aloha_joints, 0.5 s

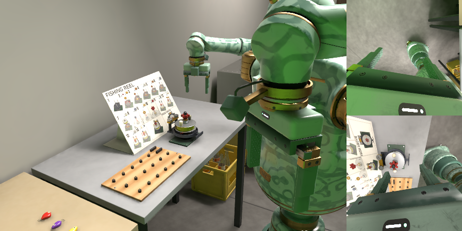R joints 97 129 -81 126 -127 122 80, 164 -546 241, 0 0 -100, -82 57 0, 79. L joints -3 133 18 105 164 -102 55, 390 372 401, 0 0 -100, 0 -100 0, 110. Torso joints 365. Base. Camera 639 707 670, -25 -89 -38, -96 29 -4
[-0.051, 2.317, 0.313, 1.828, 2.862, -1.782, 0.956, 1.00, 1.699, 2.251, -1.420, 2.194, -2.221, 2.134, 1.392, 0.72, 0.365, 0.000, 0.000, 0.000]

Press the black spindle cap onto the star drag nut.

done
